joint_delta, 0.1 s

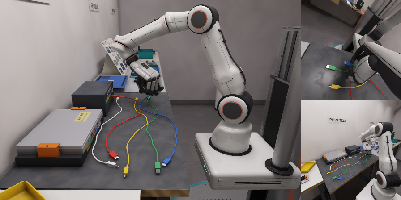R joints 32 20 92 -56 130 125, 394 -277 44, -2 -6 -100, -92 39 -1, 0, tips 25 52 154, 26 83 155, 9 64 89, -14 60 80, -31 59 73. Torso joints 314. Base. Camera 411 783 417, -2 -94 -35, -100 2 0

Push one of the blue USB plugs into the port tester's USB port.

R449492505450483417499t501511495i502490495m500500500r500500500l501500500 B500500500
